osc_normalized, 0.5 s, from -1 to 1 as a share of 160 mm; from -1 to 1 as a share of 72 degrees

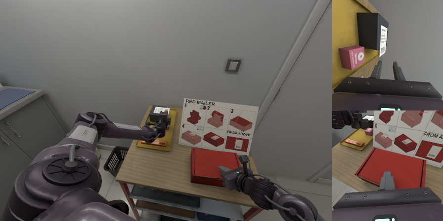R 533 72 976, 41 64 -65, 84 -54 0, 0. L 665 516 978, 84 48 -26, 22 14 97, 31. Base. Head 40 38. Camera 123 58 1570, 60 51 -62, 64 -76 0

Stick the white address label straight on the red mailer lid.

[-0.002, 0.000, 0.001, 0.000, 0.000, 0.000, 1.00, 0.059, 0.049, -0.076, 0.002, 0.002, 0.000, 0.44, 0.000, 0.000, 0.000, 0.000, 0.000]
